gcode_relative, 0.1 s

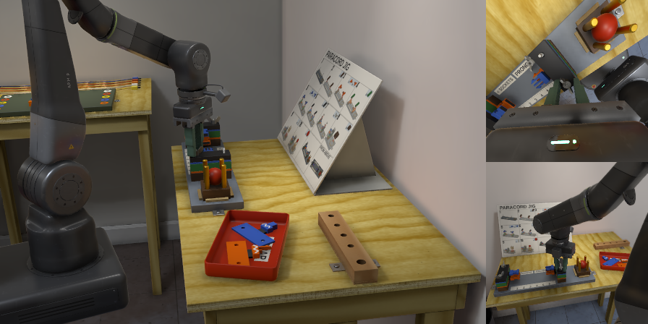R 399 70 916, 0 0 -100, -75 -67 0, 26. Base. Camera -15 -1214 1395, 36 86 -36, 92 -40 -2

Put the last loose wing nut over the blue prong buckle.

G91 G1 X0.0 Y0.4 Z4.6
